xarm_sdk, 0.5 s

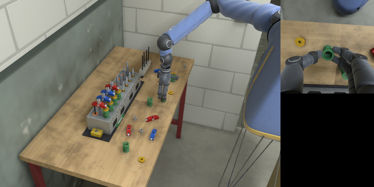R 644 -293 47, 0 1 -100, -4 100 1, 25, tips 0 -24 176, 15 23 178, -15 22 177. Base. Camera 251 1156 1162, 29 -75 -60, -93 -36 0
arm.set_servo_cartesian([643.5, -293.3, 46.7, 179.6, 0.0, -177.9])
arm.set_gripper_position(138)
arm.move_thumb(0.0, -24.4, 175.6)
arm.move_index(15.2, 23.3, 177.6)
arm.move_middle(-15.2, 22.5, 177.2)
base.move(0.0, 0.0, 0.0)

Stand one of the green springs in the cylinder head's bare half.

arm.set_servo_cartesian([653.7, -289.2, 84.6, 179.5, 0.0, -169.7])
arm.set_gripper_position(55)
arm.move_thumb(0.0, -16.5, 172.8)
arm.move_index(15.2, 15.8, 175.1)
arm.move_middle(-15.2, 16.2, 175.5)
base.move(-0.1, -0.1, 0.0)
